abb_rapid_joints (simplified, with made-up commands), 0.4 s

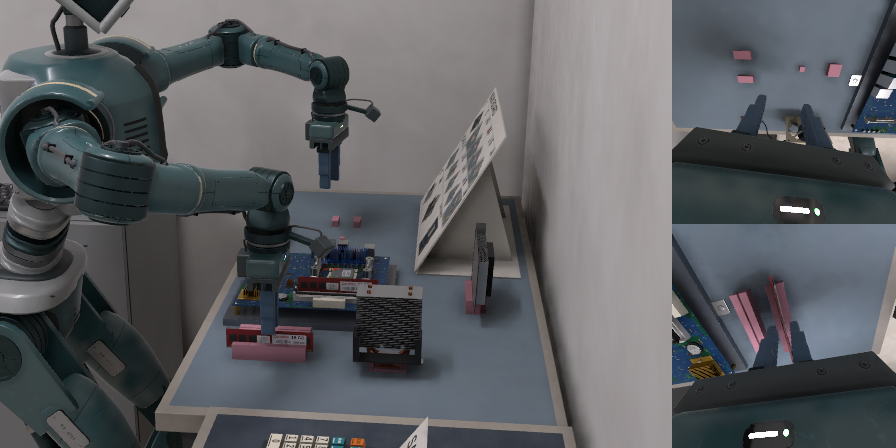R joints 105 66 -118 126 -94 75 -114, 354 -269 58, 0 -1 -100, -11 -99 1, 18. L joints 101 57 -101 108 95 -86 33, 441 264 124, 0 0 -100, -29 -96 0, 49. Torso joints 345. Base. Camera 448 -1676 708, 0 94 -33, 100 0 0
T_ROB_R: MoveAbsJ [105.0,66.3,-118.4,126.4,-94.0,75.0,-114.5], v10, fine, tool0;
T_ROB_R: g_MoveTo 18.2;
T_ROB_L: MoveAbsJ [101.0,57.3,-101.4,107.8,94.7,-86.1,32.9], v10, fine, tool0;
T_ROB_L: g_MoveTo 48.8;
Set_torso [344.8];
Set_base [0.0,0.0,0.0];

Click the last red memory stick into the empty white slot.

T_ROB_R: MoveAbsJ [104.0,65.2,-121.4,125.5,-96.4,71.7,-113.9], v50, fine, tool0;
T_ROB_L: MoveAbsJ [100.9,57.4,-101.5,107.8,94.7,-86.1,32.8], v10, fine, tool0;
Set_base [0.1,0.1,0.0];
